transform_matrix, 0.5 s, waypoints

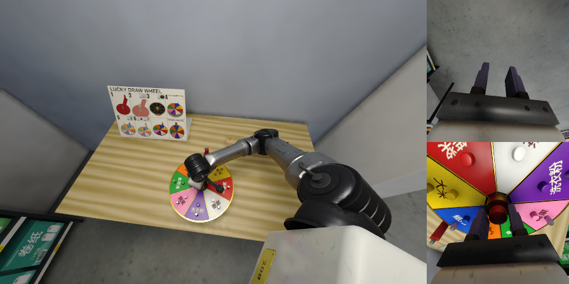R 361 -194 96, 0 0 -100, -19 98 0, 39. L 361 330 187, 0 0 -100, -86 -51 0, 34. Base. Head -56 57. Camera 200 -58 735, 31 -46 -83, -83 -56 0
right matrix: -0.982 -0.189 0.004 0.361 -0.189 0.982 0.000 -0.194 -0.004 -0.001 -1.000 0.096; gripper: 0.039
left matrix: 0.506 -0.863 0.002 0.361 -0.863 -0.506 0.004 0.330 -0.002 -0.004 -1.000 0.187; gripper: 0.034
base: 0.000 0.000 0.000
head: -0.977 0.988

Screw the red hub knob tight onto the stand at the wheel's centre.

right matrix: -0.825 -0.566 0.003 0.360 -0.566 0.825 0.002 -0.194 -0.004 0.000 -1.000 0.096
left matrix: 0.506 -0.863 0.002 0.360 -0.863 -0.506 0.004 0.330 -0.002 -0.004 -1.000 0.187
